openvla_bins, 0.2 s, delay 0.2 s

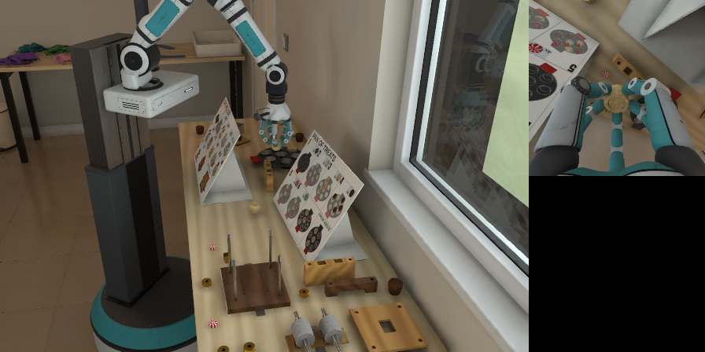R 44 -130 1833, 0 89 45, 15 -45 88, 35, tips 0 -26 146, 24 -7 146, 15 21 146, -15 21 146, -25 -8 146. Base. Camera 1773, 0 -89 -46

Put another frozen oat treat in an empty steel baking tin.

132 120 164 128 128 128 33 128 128 128 128 128 128 128 128 128 128 128 128 128 128 128 128 128 128
